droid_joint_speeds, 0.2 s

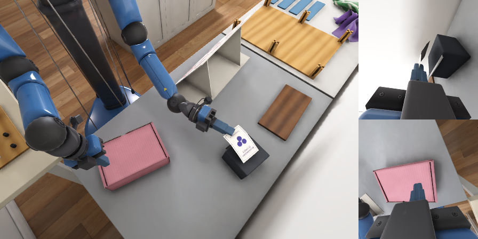R joints -17 31 78 10 -101 17, 609 -13 146, 9 21 -97, 5 -98 -20, 0. L joints 10 13 64 -118 -28 31, 674 413 127, 83 56 0, 0 0 -100, 0. Torso joints 739. Base. Camera 857 141 748, -43 18 -89, 40 92 0

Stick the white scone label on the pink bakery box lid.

[0.00, -0.01, 0.01, 0.00, -0.01, 0.00, 1.00, -0.42, -0.32, 0.56, 0.42, -0.32, -0.43, 1.00, 0.000, 0.000, 0.000, 0.00]
